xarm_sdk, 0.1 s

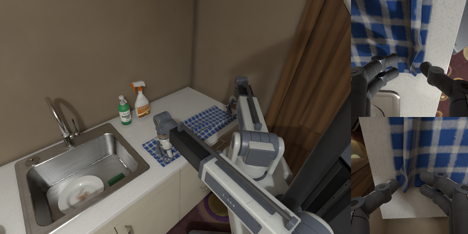R -3 -701 945, 0 -1 -100, 71 -70 1, 29, tips 0 -24 145, 12 23 147, -12 23 146. L 428 -283 949, 0 -1 -100, -71 70 0, 30, tips 0 24 146, 12 -23 147, -12 -23 146. Camera 323 340 1675, 6 -80 -60, -100 -7 -1
right.set_servo_cartesian([-3.4, -700.5, 945.3, 179.6, 0.0, 45.3])
right.set_gripper_position(199)
right.move_thumb(0.0, -23.8, 145.3)
right.move_index(11.5, 23.0, 146.6)
right.move_middle(-11.5, 22.5, 146.4)
left.set_servo_cartesian([428.0, -283.1, 949.4, -179.7, -0.2, -134.8])
left.set_gripper_position(199)
left.move_thumb(0.0, 23.7, 145.6)
left.move_index(11.5, -22.9, 146.6)
left.move_middle(-11.5, -23.0, 146.5)

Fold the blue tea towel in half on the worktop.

right.set_servo_cartesian([-6.8, -701.4, 976.9, 179.7, 0.0, 45.3])
right.set_gripper_position(203)
right.move_thumb(0.0, -24.1, 145.4)
right.move_index(11.5, 23.5, 146.5)
right.move_middle(-11.5, 22.7, 146.3)
left.set_servo_cartesian([428.5, -279.1, 980.3, -179.8, -0.2, -134.8])
left.set_gripper_position(203)
left.move_thumb(0.0, 23.9, 145.5)
left.move_index(11.5, -23.3, 146.4)
left.move_middle(-11.5, -23.4, 146.4)
